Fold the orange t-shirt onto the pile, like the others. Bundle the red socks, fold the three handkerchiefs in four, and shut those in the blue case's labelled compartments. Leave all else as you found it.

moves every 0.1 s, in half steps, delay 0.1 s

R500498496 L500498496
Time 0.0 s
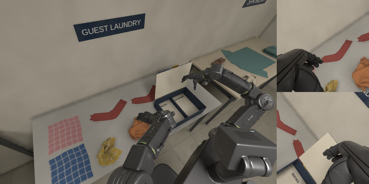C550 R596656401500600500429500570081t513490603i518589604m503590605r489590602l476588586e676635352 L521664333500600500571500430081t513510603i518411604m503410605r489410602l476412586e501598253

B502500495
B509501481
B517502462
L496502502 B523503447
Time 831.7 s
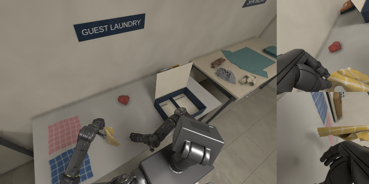C550 R508748340485581557401493485048t513509605i517569605m504569606r489571602l477571592e594706369 L451699339501599510490510401000t513469606i520457606m503458606r490462602l476460592e429692248

hold
hold
hold
hold
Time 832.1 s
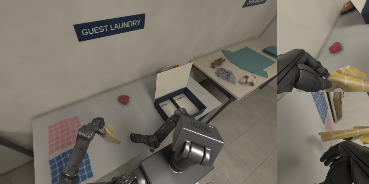C550 R508748340485581557401493484048t513509605i517569605m504569606r489571602l477571592e594707368 L450698340501599510489510401000t513469606i520457606m503458606r490462602l476460592e428690248

hold
hold
hold
hold
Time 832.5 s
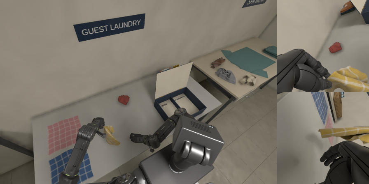C550 R508748340485581557401493484048t513509605i517569605m504569606r489571602l477571592e594707369 L450698340501599510489510401000t513469606i520457606m503458606r490462602l476460592e428690248

hold
hold
hold
hold
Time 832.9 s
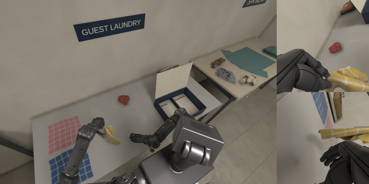C550 R508748340485581557401493484048t513509605i517569605m504569606r489571602l477571592e594707369 L450698340501599510489510401000t513469606i520457606m503458606r490462602l476460592e428690248

hold
hold
hold
hold
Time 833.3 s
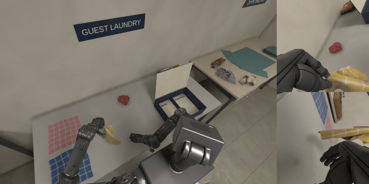C550 R508748340485581557401493484048t513509605i517569605m504569606r489571602l477571592e594707369 L450698340501599510489510401000t513469606i520457606m503458606r490462602l476460592e428690248

hold
hold
hold
hold
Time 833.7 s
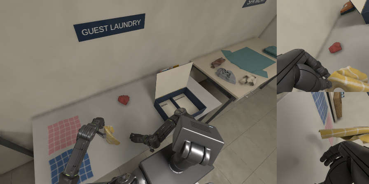C550 R508748340485581557401493484048t513509605i517569605m504569606r489571602l477571592e594707369 L450698340501599510489510401000t513469606i520457606m503458606r490462602l476460592e428690248

hold
hold
hold
hold
